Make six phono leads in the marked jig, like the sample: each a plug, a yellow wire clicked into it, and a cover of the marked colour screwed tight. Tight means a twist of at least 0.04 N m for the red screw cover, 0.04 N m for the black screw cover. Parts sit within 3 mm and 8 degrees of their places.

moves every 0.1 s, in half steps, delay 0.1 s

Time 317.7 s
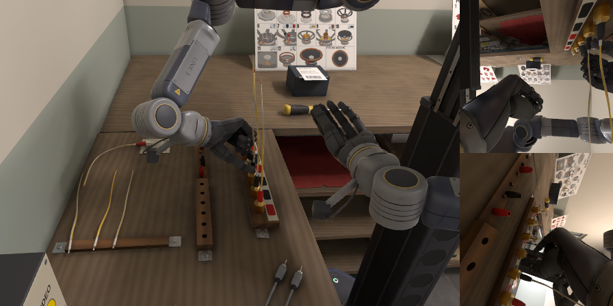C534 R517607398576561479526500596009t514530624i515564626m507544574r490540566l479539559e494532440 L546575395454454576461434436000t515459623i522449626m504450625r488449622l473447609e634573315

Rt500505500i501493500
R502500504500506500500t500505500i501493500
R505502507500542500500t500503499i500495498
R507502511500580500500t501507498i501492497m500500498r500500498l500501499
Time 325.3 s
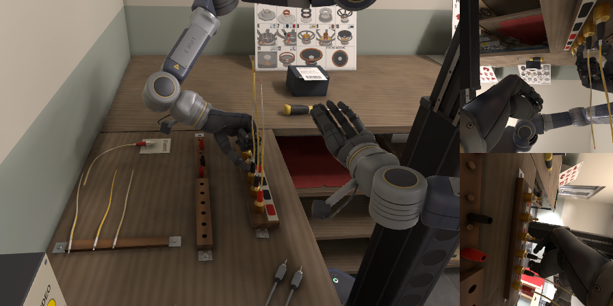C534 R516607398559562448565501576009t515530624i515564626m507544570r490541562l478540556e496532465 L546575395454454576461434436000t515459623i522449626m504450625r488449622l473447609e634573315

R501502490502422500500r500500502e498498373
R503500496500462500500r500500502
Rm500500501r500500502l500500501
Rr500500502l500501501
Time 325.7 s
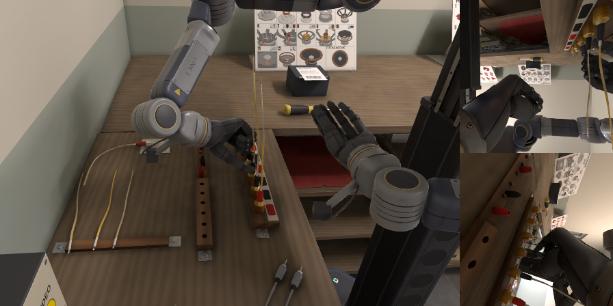C534 R517607397576562479526500597009t515530624i515564626m506544573r490541565l479538558e494532441 L546575395454453576461434436000t515459623i522449626m504450625r488449622l473447609e634573315

hold
hold
hold
Rt500504500i500494500
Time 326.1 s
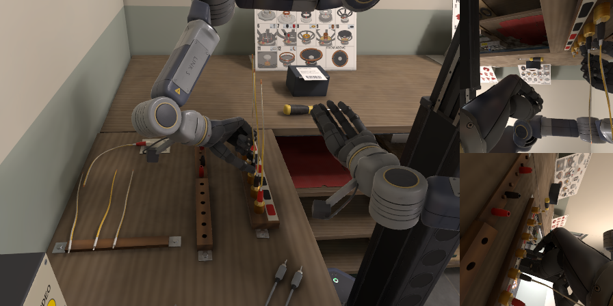C534 R517607398576562479526500597008t515530624i515564626m506544574r490541566l479539559e494532441 L546575395454454576461434436000t515459623i522449626m504450625r488449622l473447609e634573315

R502502502
Rt500504500i501494500
R502502504502508500500t500504500i501494500
R505502507500542500500t500501500i500499499
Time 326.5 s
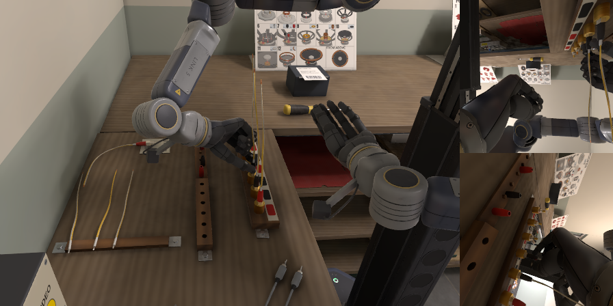C534 R517607398576562479527500596002t515534624i516558626m506544574r490541566l479539559e494532441 L546575395454454576461434436000t515459623i522449626m504450625r488449622l473447609e634573315

R507502511500578500500t501503499i501495498r500500499
R508500515500596500500t502507497i502491496m500500497r500500497l500500498
R512500515498600500500t502508497l501500497e534498657
R513500510498600500500m500500497r500500497e554496655
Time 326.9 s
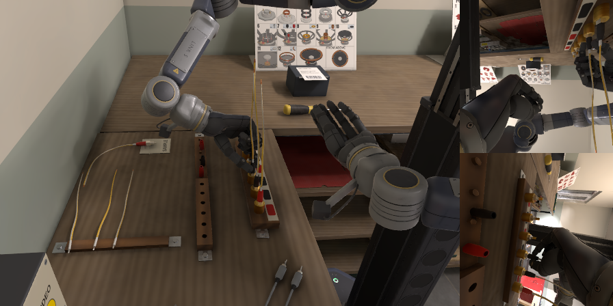C534 R517608398551562441576500566001t515534624i517556625m506544572r490541564l479539558e495533463 L546575395454454576461434436000t515459623i522449626m504450625r488449622l473447609e634573315

R515500506500600500500t502508498m500500497r500500497l501501497e571496646
R514500502500600500500m500500497r500500497
R514500502500600500500i500493498m500500497r500500497l500500498
R514500500500600500500m500500497r500500497l500500498
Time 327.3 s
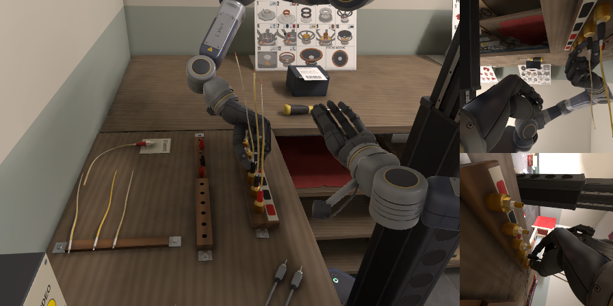C534 R518608398497562421600500496001t514534624i517556625m506544569r490541561l479540555e510532495 L546575395454454576461434436000t515459623i522449626m504450625r488449622l473447609e634573315

R514500496500598502500
R513500492500592502500i501492497m500500497r500501497l500501498
R511500493498586500500
R507500495500562500500m500500497
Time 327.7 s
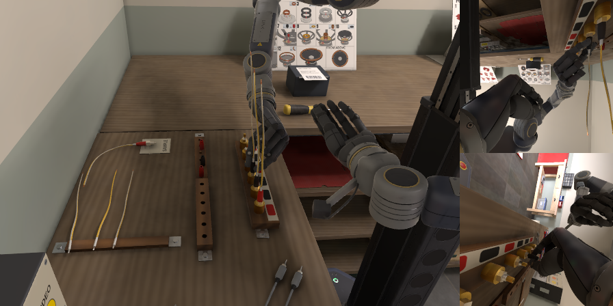C534 R518608398445562443572500431001t515535624i516556625m506544565r490541558l479540552e528536511 L546575395454454576461434436000t515459623i522449626m504450625r488449622l473447609e633573315

R504500500500528500500m500501498r500501499l500501499
hold
hold
Rt503507498r499501499
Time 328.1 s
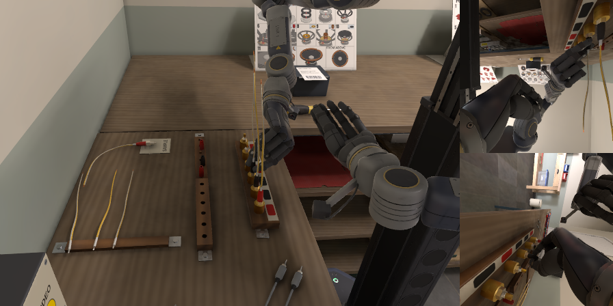C534 R519608398435562455557500418001t515535624i516557625m506545563r490542556l478542551e533543512 L546575395454454576461434436000t515459623i522449626m504450625r488449622l473447609e634573315

Rt502506498i501493498
R500498502t501502499i501497499r500501500
R500496502502496500500t500499500i500501500r501499500
R498498502500468502500t500498500i500502500
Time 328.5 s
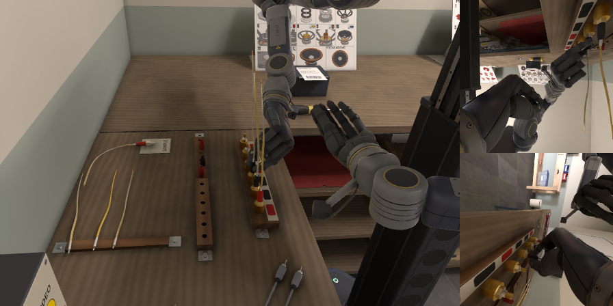C534 R519608398435562455557500418002t515535624i516558626m506545563r490543556l478542551e533543512 L546575395454454576461434436000t515459623i522449626m504450625r488449622l473447609e634573315

R495498507500436502500t499496500i499502499
R491498509500418500500t500497500e446450473
R491498505500410498500t500499500i500502500e425464451
R488498501500404498500e415486430
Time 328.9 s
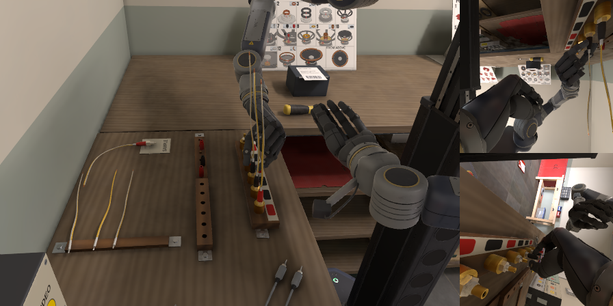C534 R518607399464561430589501454007t515531624i516560625m506545563r491542556l478542551e526534510 L546575395454454576461434436000t515459623i522449626m504450625r488449622l473447609e634573315

R488500501502402500500i500502500m500500502r500499502l500499501e408496407
R490500497500402500500t500500501m500499506r500499504l501497503e407496387
R491498495500400500500i499502500m500500505l501498505
R491500493502400500500t500499500m500497505r499500506
